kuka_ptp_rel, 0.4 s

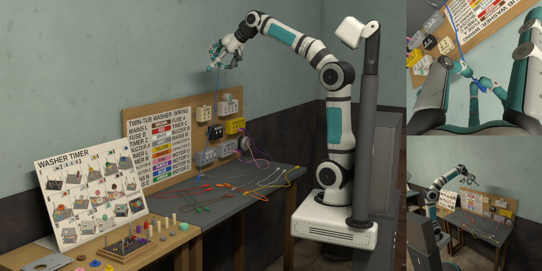R joints 17 -4 71 8 66 -9, 602 -130 549, 72 -9 -68, 68 -9 73, 19, tips 0 -17 132, 111 -36 131, 11 14 133, -11 14 133, -111 -36 131. Torso joints 528. Base. Camera -268 1811 721, 42 -88 -22, -90 -43 0

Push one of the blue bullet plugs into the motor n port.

PTP_REL {A1 14.72, A2 -0.65, A3 4.08, A4 9.46, A5 0.67, A6 -13.33}
GRIP(15.3)
SET_ring({ring_x 1.0, ring_y 0.0, ring_z -1.0})
SET_little({little_x -0.3, little_y -0.1, little_z -1.2})
